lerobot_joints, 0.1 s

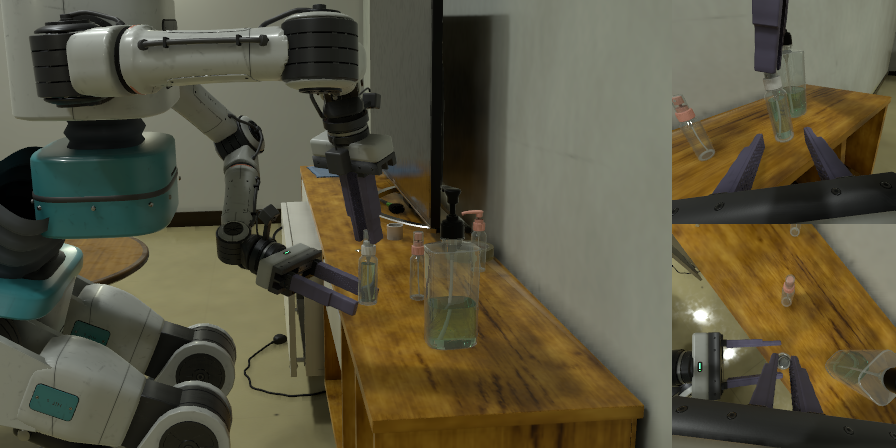R joints 93 22 -100 107 -101 69 43, 439 1 152, 19 19 -96, 70 -71 0, 19. L joints 45 37 -112 109 126 57 111, 426 8 39, 80 -54 -26, -56 -83 0, 65. Torso joints 75. Camera 276 -1323 485, 8 97 -23, 100 -9 -2
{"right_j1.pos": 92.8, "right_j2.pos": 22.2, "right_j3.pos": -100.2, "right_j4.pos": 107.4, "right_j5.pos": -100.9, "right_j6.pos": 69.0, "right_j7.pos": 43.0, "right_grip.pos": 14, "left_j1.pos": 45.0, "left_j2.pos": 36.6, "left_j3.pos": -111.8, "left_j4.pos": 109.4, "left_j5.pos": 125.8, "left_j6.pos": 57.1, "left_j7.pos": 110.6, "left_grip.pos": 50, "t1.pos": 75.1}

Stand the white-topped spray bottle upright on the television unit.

{"right_j1.pos": 95.3, "right_j2.pos": 19.6, "right_j3.pos": -97.3, "right_j4.pos": 101.5, "right_j5.pos": -96.6, "right_j6.pos": 72.0, "right_j7.pos": 42.3, "right_grip.pos": 1, "left_j1.pos": 43.5, "left_j2.pos": 41.5, "left_j3.pos": -112.6, "left_j4.pos": 116.2, "left_j5.pos": 123.6, "left_j6.pos": 58.9, "left_j7.pos": 108.4, "left_grip.pos": 50, "t1.pos": 75.2}
